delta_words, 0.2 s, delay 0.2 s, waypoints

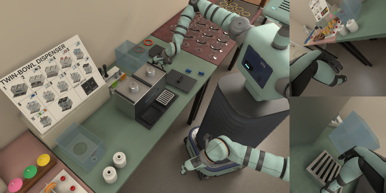R 89 974 1030, 0 100 0, -95 0 31, 56, tips 13 -8 104, 12 85 105, 5 37 62. L 193 884 300, 0 100 -1, 94 0 34, 15, tips 13 -25 105, 18 -53 105, 4 -53 105. Base. Camera 1807, 1 78 62, 100 -1 0

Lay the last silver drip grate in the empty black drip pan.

R down 16 tipnear 1t500501500i500502499m500500499 L near 1 tipaway 0 open 1i500500500m500500500 B500500500
